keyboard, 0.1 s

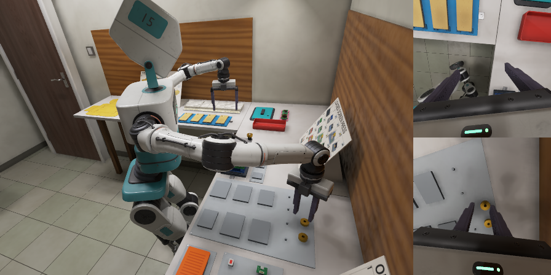R 283 664 557, -1 100 0, 72 1 -69, 42. L 63 536 1261, 0 100 0, 99 0 -13, 122. Base. Camera 1516, -5 50 86, 100 9 0

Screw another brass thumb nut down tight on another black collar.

R> d1 s1
